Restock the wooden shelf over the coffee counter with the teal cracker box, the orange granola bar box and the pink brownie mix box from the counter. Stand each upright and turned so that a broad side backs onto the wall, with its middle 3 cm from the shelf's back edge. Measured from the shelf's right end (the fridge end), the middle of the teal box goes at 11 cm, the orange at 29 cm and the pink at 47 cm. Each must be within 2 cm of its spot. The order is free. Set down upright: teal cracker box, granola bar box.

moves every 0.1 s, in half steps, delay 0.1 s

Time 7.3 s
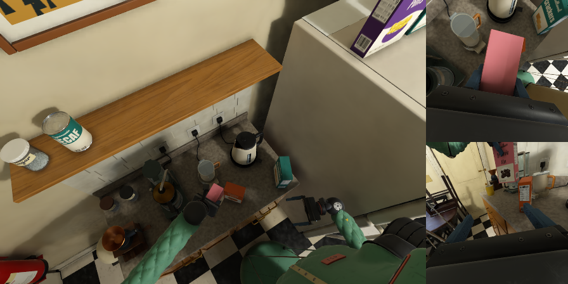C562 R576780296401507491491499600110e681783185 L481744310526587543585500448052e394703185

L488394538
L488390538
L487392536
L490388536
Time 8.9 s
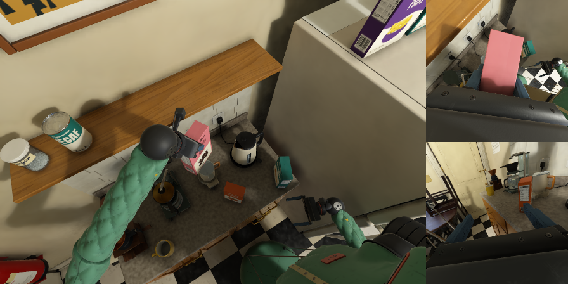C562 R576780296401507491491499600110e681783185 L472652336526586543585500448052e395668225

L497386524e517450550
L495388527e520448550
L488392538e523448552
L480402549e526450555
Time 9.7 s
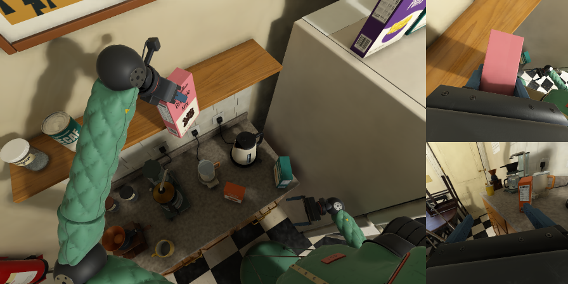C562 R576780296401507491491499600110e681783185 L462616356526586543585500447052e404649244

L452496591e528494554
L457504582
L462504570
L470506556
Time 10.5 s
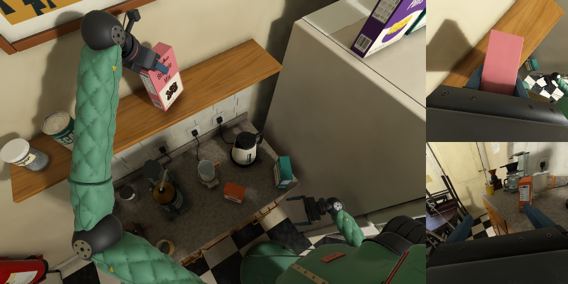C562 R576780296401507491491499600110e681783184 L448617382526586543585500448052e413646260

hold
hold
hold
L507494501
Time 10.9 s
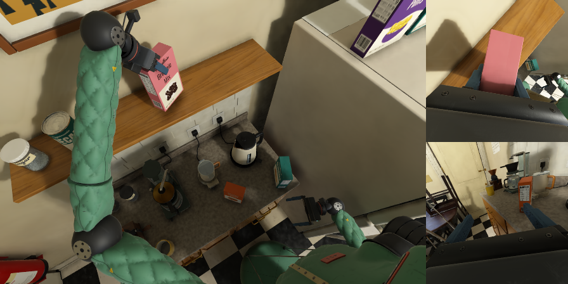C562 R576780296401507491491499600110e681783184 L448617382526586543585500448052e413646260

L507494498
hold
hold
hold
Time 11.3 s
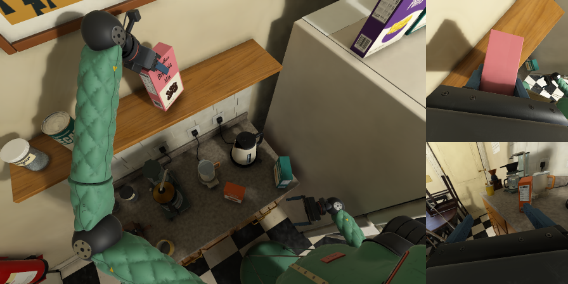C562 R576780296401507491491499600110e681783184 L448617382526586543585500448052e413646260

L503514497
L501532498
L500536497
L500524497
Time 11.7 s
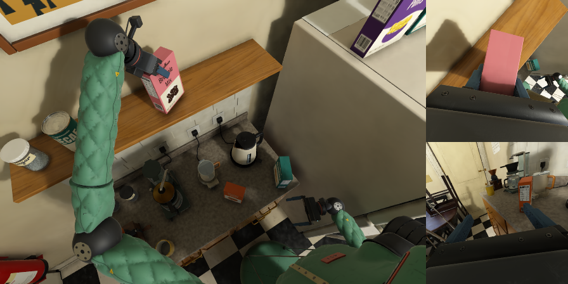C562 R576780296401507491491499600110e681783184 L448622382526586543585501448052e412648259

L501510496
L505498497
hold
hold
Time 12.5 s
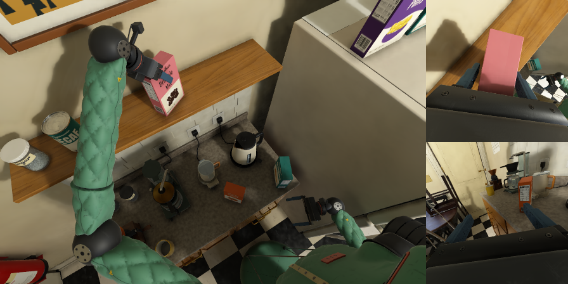C562 R576780296401507491491499600110e681783185 L447625382526586543585501448082e410651258

L504490495
L495468482
L485444466
L477432448503492500500
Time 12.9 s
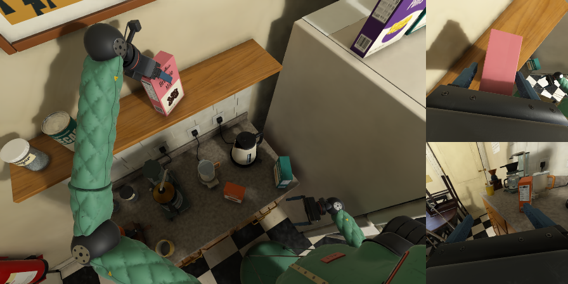C562 R576780296401507491491499600110e681783184 L445619378526586543585501448082e410648256

L475436438506482500500
L479460439510472501500
L488488450513468501500
L498514463514466499500
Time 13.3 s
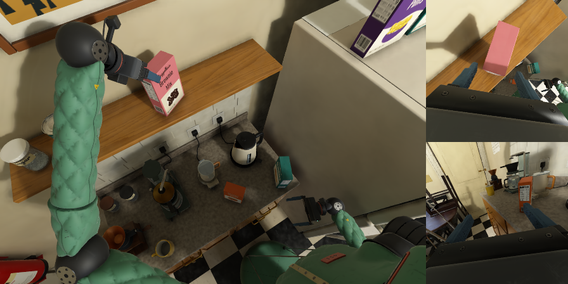C562 R576780295401507491491499600110e681783184 L440611366517583553593504464082e405646245

L508530475513464498500
L519542482511464499500
L528548487513466501500
L532552491513466501500
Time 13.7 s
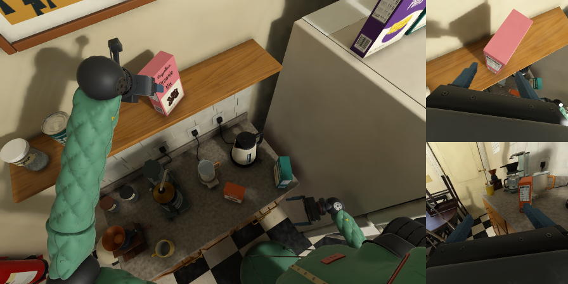C562 R576780296401507491491499600110e681783185 L442620362502577564599505491082e400651235

L535556494513466501500
L541560499514466499500
L544566501514466499500
L546568506513464501500
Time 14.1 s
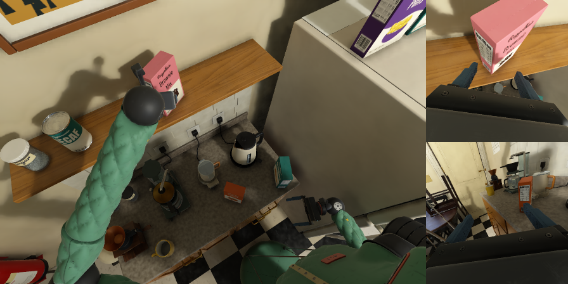C562 R576780295401507491491499600110e681783185 L450634361484570570598504517082e398657233

L545568510511466499500e506514524
L545566513511468499500
L539558510510472501500
L530552508510476501500
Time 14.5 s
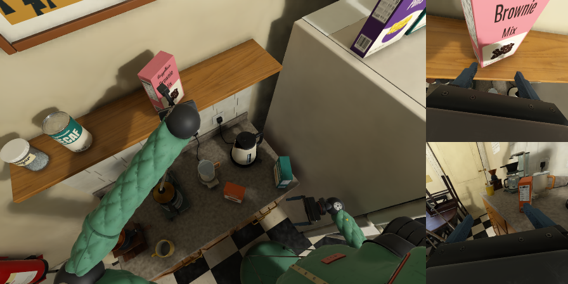C562 R576780296401507491491499600110e681783185 L458648364468564570591502541082e400660239

L517540505507482501500
L510522501503490500500
L504506498500496500500
hold
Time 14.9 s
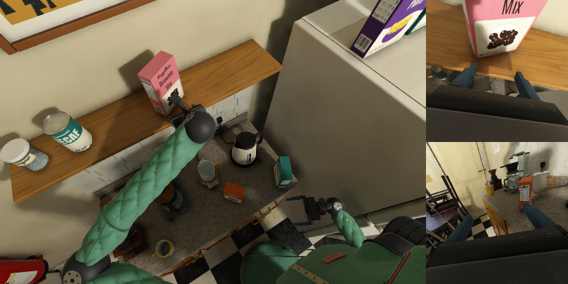C562 R576780296401507491491499600110e681783185 L460654365462562569587500549082e400662241

hold
L493496517
L483496538
L474498551
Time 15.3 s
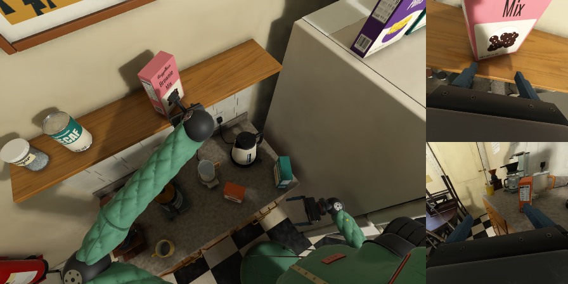C562 R576780295401507491491499600110e681783185 L458654367462562568587500549082e401662242

L471498557e510502525
L470498559e512500526
L472496556e512500526
L471494554
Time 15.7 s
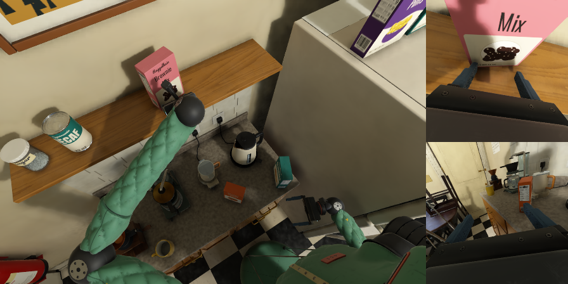C562 R576780296401507491491499600110e681783185 L450655381461562568587501549082e403662248

L472494556
L474498554
L475498550
L480496541
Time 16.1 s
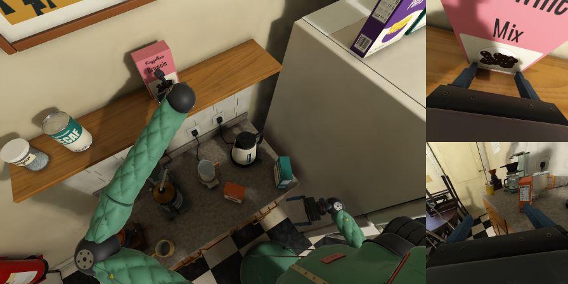C562 R576780296401507491491499600110e681783185 L444654393462562568587500549082e406663254

L486496531
L494496516
hold
hold
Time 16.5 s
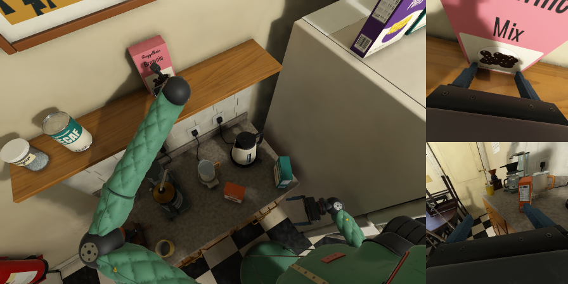C562 R576780296401507491491499600110e681783185 L441655398462562568587500549082e407663256

hold
L504496498
L504496498
L504494498
hold
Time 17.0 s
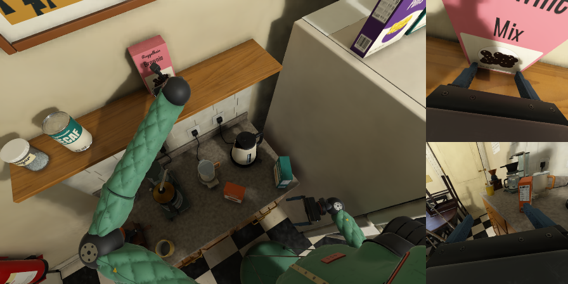C562 R576780296401507491491499600110e681783185 L441654398462562568587500549082e407663256

L504496498
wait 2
L519494469500500500528
L539494441500500497500
L556492419495502490500e484498467
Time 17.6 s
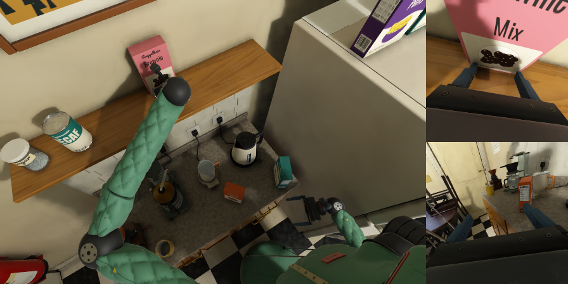C562 R576780296401507491491499600110e681783185 L442654396462562568587500549082e406663255

L568494413490504481500
L579496413487504472500
L584508422482504469500
L589520429478504467500
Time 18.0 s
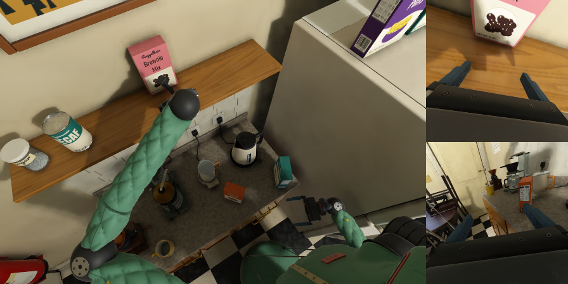C562 R576780295401507491491499600110e681783185 L458654375474572565588490547110e403664248

L589532435477504469500e503512508
L591546436477502472500
L588556439479496476500
L584564444479494479500
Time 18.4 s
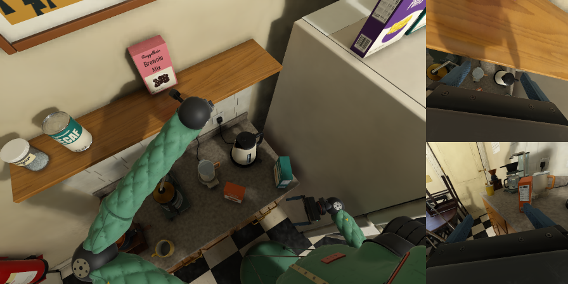C562 R576780296401507491491499600110e681783185 L473661364489583554586480547110e403666248

L579572450480494483500
L574580453482492487500
L567584455484490491500
L560584459486490495500
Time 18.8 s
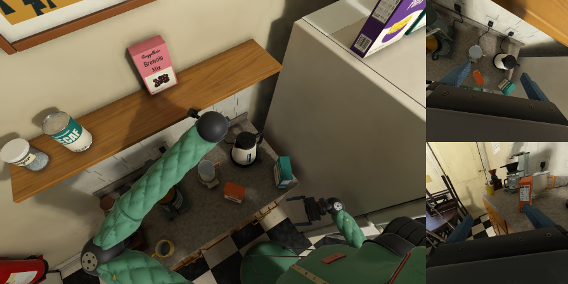C562 R576780295401507491491499600110e681783185 L491678351497591541580477556110e405675253

L557588460487490497500e510534516
L554590460489488501500
L550590461490486502500
L547592462490486502500
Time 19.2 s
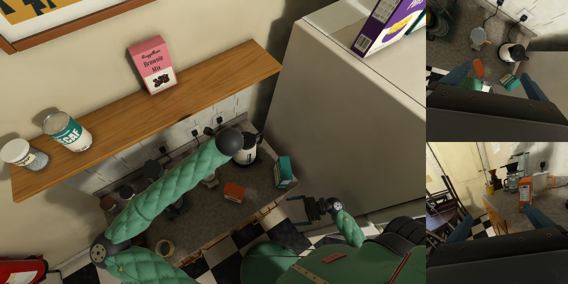C562 R576780296401507491491499600110e681782185 L501695344496594534575481563110e406680255

L543594463492486503500
L540594466493484505500
L538596466495484506500
L533596468496484507500e516520522
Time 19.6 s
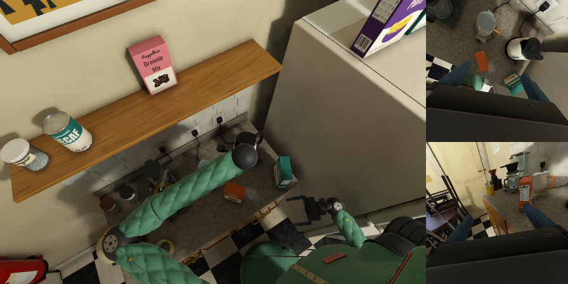C562 R576780296401507491491499600110e681782185 L510719336489596527567487573110e410692261

L531598468495482509500e511498523
L526596470495482509500e516518525
L525600471498482509500e520538523
L518604473499480510500e522520527
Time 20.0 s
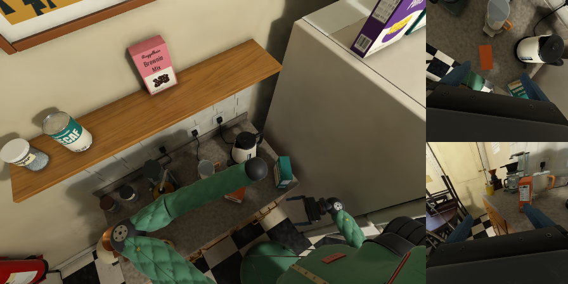C562 R576780296401507491491499600110e681783185 L516741329480596521557493582110e414696267

L510598477498478511500e523516528
L504598480498478511500e521536521
L499588486501480511500
L492578491501484511500
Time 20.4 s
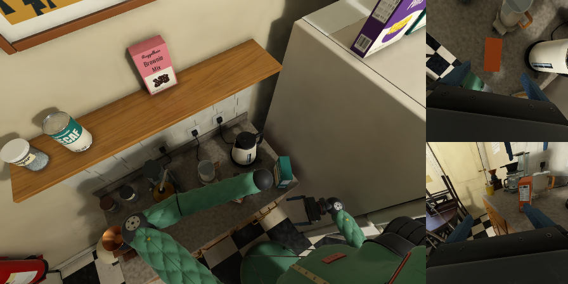C562 R576780296401507491491499600110e681783185 L518762325469594517544498590110e419703271

L488562495501486508500
L491532498
hold
L501498498
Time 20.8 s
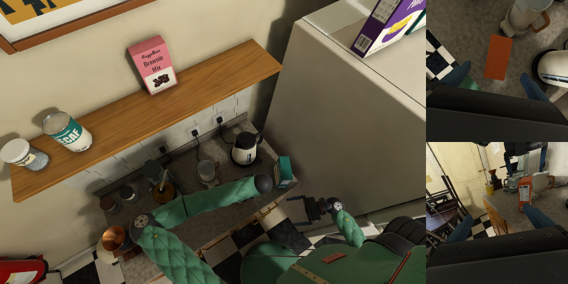C562 R576780296401507491491499600110e681783185 L516774325463592514536500593110e420708271

hold
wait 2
L498498499
hold
L498498499
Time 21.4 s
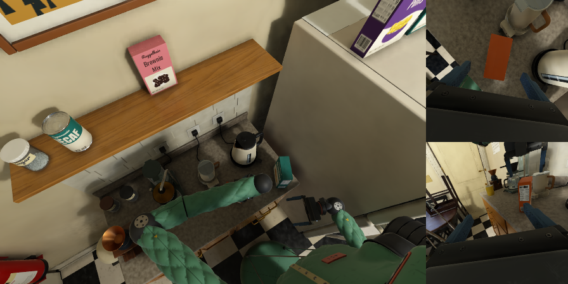C562 R576780296401507491491499600110e681783185 L516774325464592514536500593110e420708271

hold
hold
hold
L489526501500498500500
L478556504e493516483
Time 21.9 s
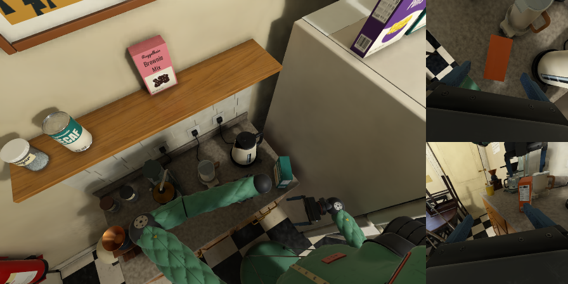C562 R576780296401507491491499600110e681783185 L515774325464592514536500593110e420709270

L471570506500498500500
L472564507502498501500
L478554504
L483542504
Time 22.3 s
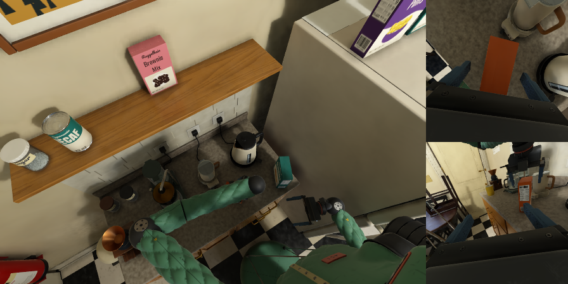C562 R576780296401507491491499600110e681783185 L509789327463592514535500594110e419714266

L493522502
hold
L501498498
hold
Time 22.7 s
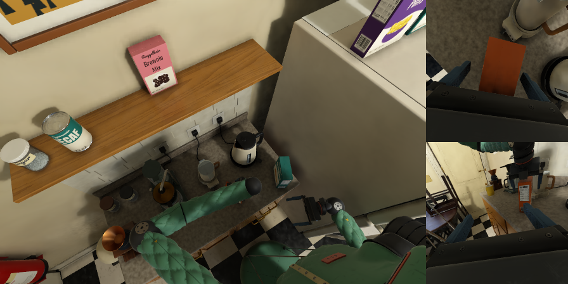C562 R576780296401507491491499600110e681783185 L508793327463592514535500594110e419716265

L501498498500500500460
L501498498500500500460
L500496497500500500460
L500496497500500500460
L501498498500500500460
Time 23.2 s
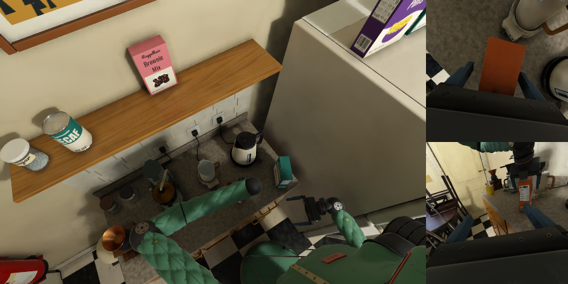C562 R576780296401507491491499600110e681783185 L507793327463592514535500594076e419716265

L501498498500500500460
L503498497500500500460
L501498498500500500490
L501492498500500500490
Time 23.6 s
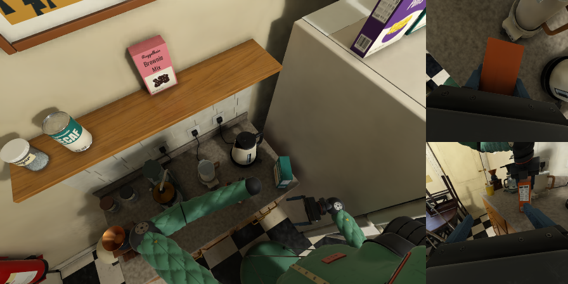C562 R576780296401507491491499600110e681783185 L508793327463592514535500594054e419716265

L501464498500502500490e495478503
L500430500500504500500e492460506
L500402506500514500500e483440504
L499388510500526500500e479426500
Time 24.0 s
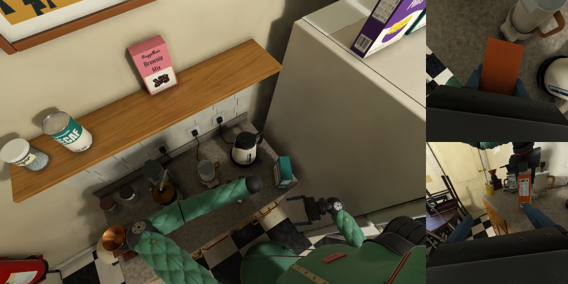C562 R576780296401507491491499600110e681783185 L507784328463592514537500593054e418711266

L499384513500532500500e479420497
L500382516500536500500e478422491
L500386516500536500500e481424488
L498386517500536500500e482422484
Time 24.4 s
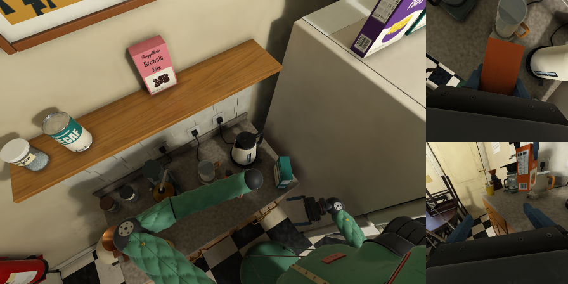C562 R576780296401507491491499600110e681783185 L507760331468592523559500581054e413695265

L500386518500538500500e485426484
L501388517500538500500e486430480
L500384518503536500500e484428475
L501386520503536500500
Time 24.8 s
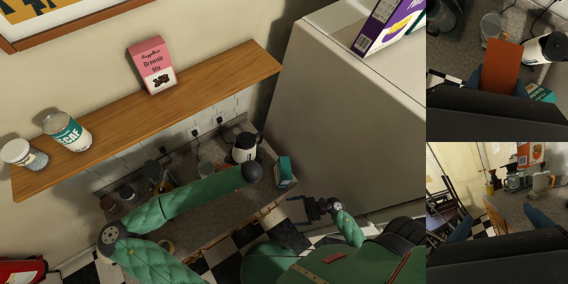C562 R576780296401507491491499600110e681783185 L507736335476592530579500561054e409679262

L503390521500536500500
L501388523500536500500
L500384524500538500500e493446478
L501386523500536500500e496446480
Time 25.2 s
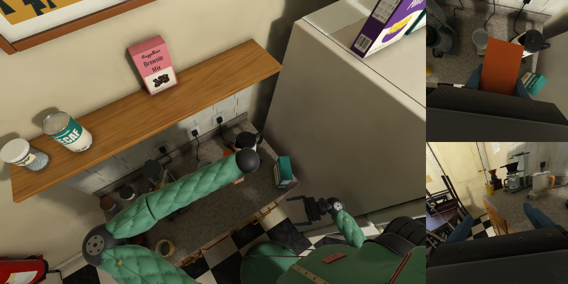C562 R576780296401507491491499600110e681783185 L506709341487592536594500534054e407662256

L503390524502534501500e499452486
L503388524502534501500e501460490
L503386527501536498500e504462493
L502388528501534498500
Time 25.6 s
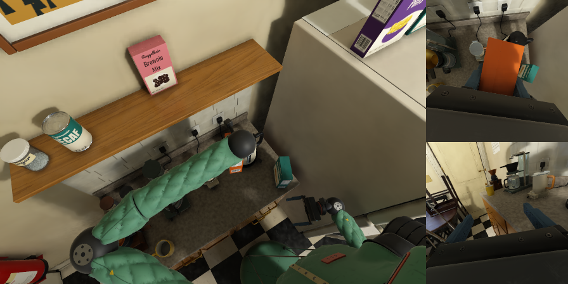C562 R576780296401507491491499600110e681783185 L507689345495592538599500512054e407654254

L500388530500534500500
L500390530502534501500
L501390533502534501500
L499392534501534498500
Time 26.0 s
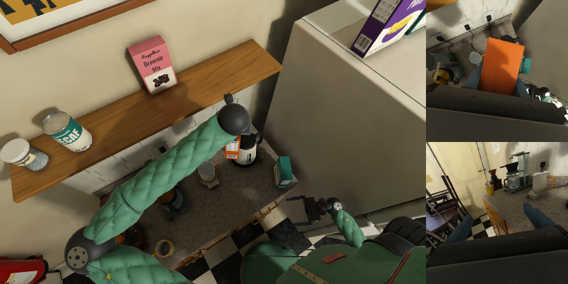C562 R576780296401507491491499600110e681783185 L506663353507592538598500483054e410645255

L498390538501532498500e521470524
L496396541500532500500e526468528
L494400546502530501500
L491400553502530501500
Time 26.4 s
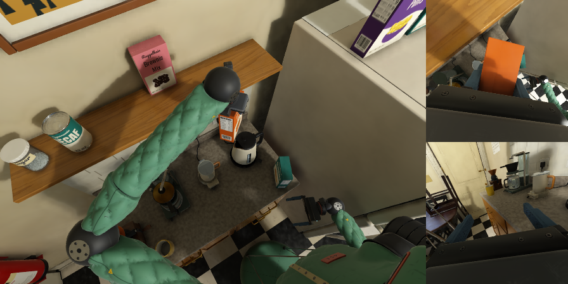C562 R576780296401507491491499600110e681783185 L505643361515592535592499462054e413640259

L487404560503530500500
L483410568501528498500
L475426577500516500500
L469442584502506501500
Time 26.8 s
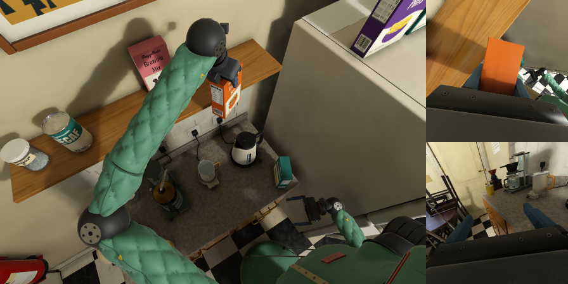C562 R576780296401507491491499600110e681783185 L500623377523592531582499443054e424633270

L463464590
L459484592
L457504585
L461518572
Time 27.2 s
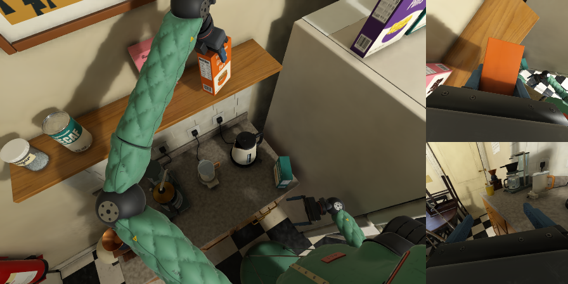C562 R576780296401507491491500600110e681783185 L491619397523592531581499442054e433631280

L465524557
L474522541
L486514522
hold
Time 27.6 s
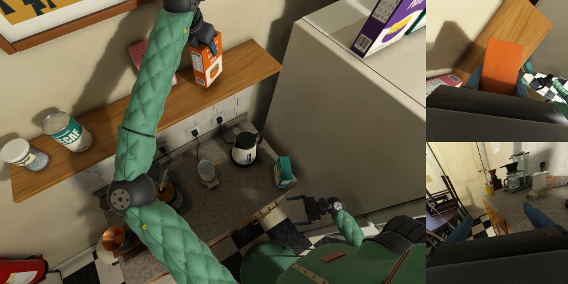C562 R576780296401507491491500600110e681783184 L486624407523592532582500442054e436632284

hold
hold
hold
hold
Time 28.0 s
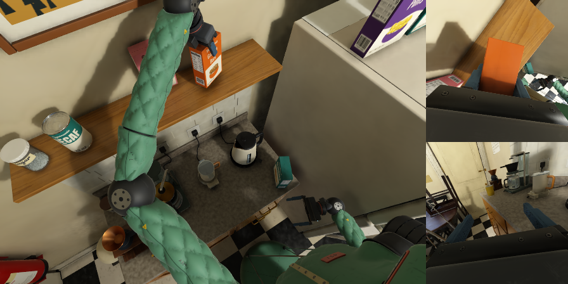C562 R576780296401507491491499600110e681783184 L486624407523592532582500443054e437633285

hold
L498498496
hold
hold
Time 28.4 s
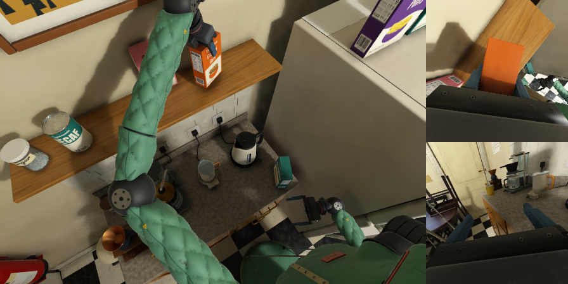C562 R576780296401507491491500600110e681783184 L486624408523592532582500443054e436633285

hold
L502510494
L502526494
L501528493
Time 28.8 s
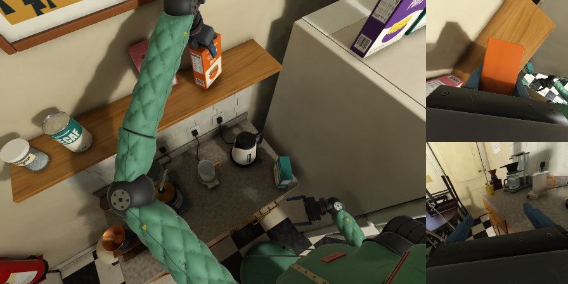C562 R576780296401507491491499600110e681783184 L486627407522592532582500443054e435635284

L501520493
L500508494
hold
hold
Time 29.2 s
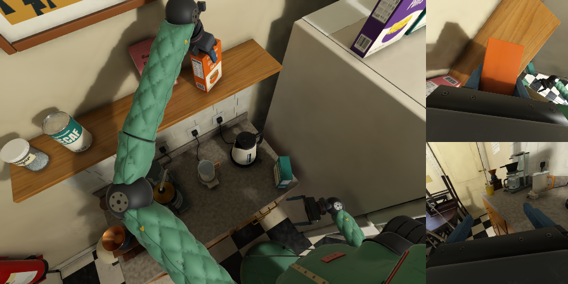C562 R576780296401507491491499600110e681783184 L486631407523592532582500443054e434637283

hold
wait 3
L504496495
hold
hold
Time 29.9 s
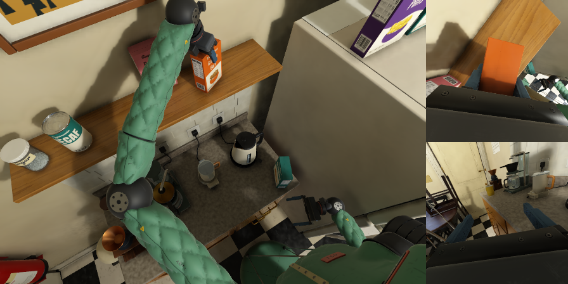C562 R576780296401507491491499600110e681783184 L486631407522592532582500443054e434637284

hold
L501498496500500500529
hold
hold
hold
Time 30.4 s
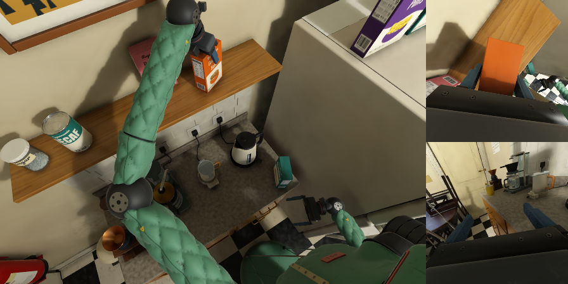C562 R576780296401507491491499600110e681783184 L486631407522592532582500443075e434637283

hold
hold
L497482492
L489454479
L484430464503496500500
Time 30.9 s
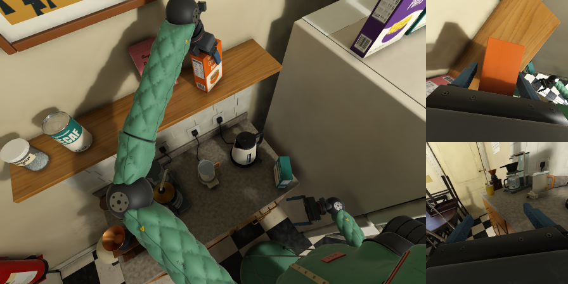C562 R576780296401507491491500600110e681783185 L486630406522592532582500443083e434636283

L480420450506488500500
L482430444508480499500e478470459
L488458447514472499500e466482451
L497486455517468499500
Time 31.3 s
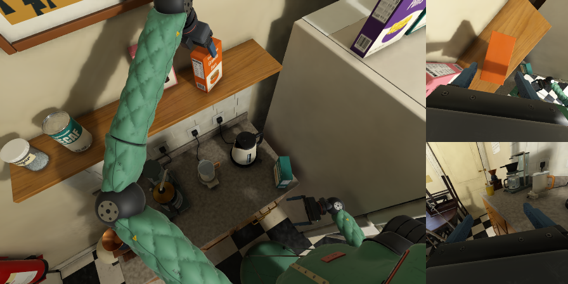C562 R576780296401507491491499600110e681783184 L482614396519590539588502452083e428628273

L505504461517468499500
L512516468514468499500
L518528473514468499500
L525536477517468499500
